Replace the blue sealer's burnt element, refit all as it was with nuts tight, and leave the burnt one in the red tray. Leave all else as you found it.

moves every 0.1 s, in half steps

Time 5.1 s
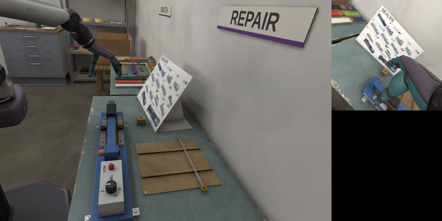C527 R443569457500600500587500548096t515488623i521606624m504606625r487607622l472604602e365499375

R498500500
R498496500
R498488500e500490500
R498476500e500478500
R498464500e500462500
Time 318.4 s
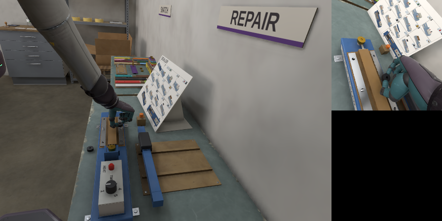C527 R467610419500600500560500580010t517529607i518562608m507545563r490543556l478542550e439487345

R501500496
R502500498
R502500500
R500502502
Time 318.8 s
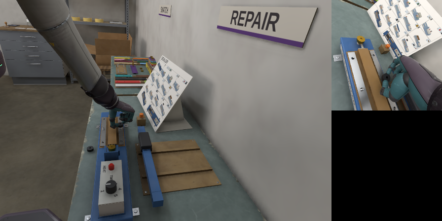C527 R468610419500600500560500580010t517529607i518562608m507545563r490543556l478542550e439487345

hold
hold
hold
hold
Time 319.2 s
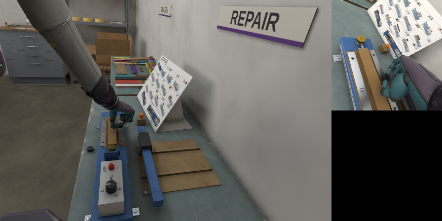C527 R468611419500600500560500580010t517529607i518562608m507545563r490543556l478542550e440487345

R496504499
R496508499
R496508499
hold
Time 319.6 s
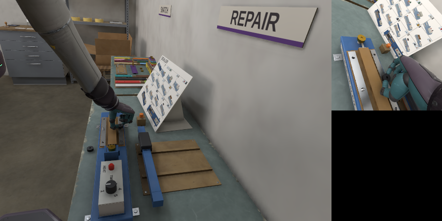C527 R468612419500600500560500580010t517529607i518562608m507545563r490543556l478542550e440489345

hold
hold
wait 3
R498500500500508498500
R498500500500542498500e506506513
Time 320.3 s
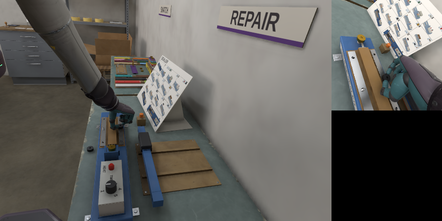C527 R468612419500600500561500579010t517529607i518563609m507545563r490543556l478542550e440489345

R498500500500582498500e512512524
R498500500500614500500
R496500497500628500500e525534557
R496500497498632500500
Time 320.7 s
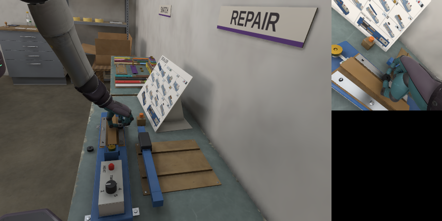C527 R467612419500600501596500529010t516529607i518562609m507545563r490543556l478542550e442491350

R494500499498632500500e529554573
R494500499498632500500
R494500499498632500500e521566568
R494500501498632500500
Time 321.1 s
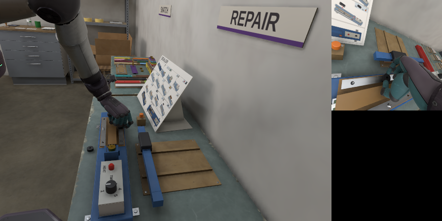C527 R467612419500600500589500455010t516529607i518563609m507545563r490543556l478542550e447500362

R494500501498632500500
R493500503500632500500e508568548
R493500503500626500500
R493500503500590500500
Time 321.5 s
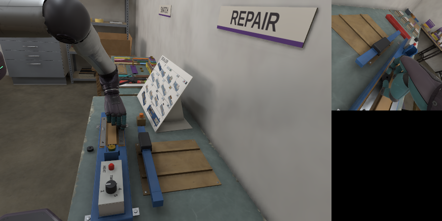C527 R467612419500600500536500407010t517529607i518563609m507545563r490543556l478542550e448511370

hold
R496500501500518500500
hold
hold
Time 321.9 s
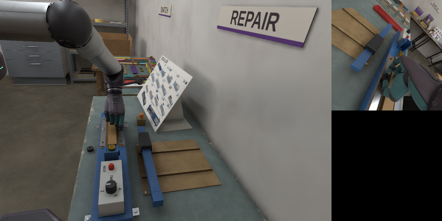C527 R467612419500600500523500403010t517530607i518563609m507545563r490543556l478542550e448514372

hold
Rt500502498i501496498
Rt500500501i500499500
Rt500498500i500502500
Rt499495501i499504500
Rt499493501i499506499m500499503r500499502l500499501
Rt500497500m500499506r500498506l501498505
